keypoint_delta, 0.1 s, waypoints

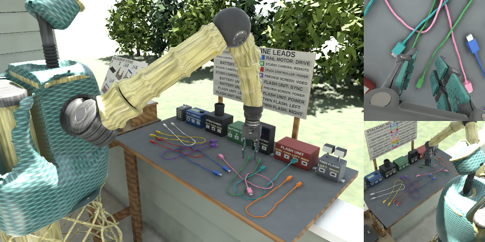R 301 665 1192, 0 100 -1, -94 0 34, 35. Base. Camera 739, -1 38 92, 100 2 0

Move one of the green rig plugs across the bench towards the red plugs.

R509508561500501500502501505 B500500500
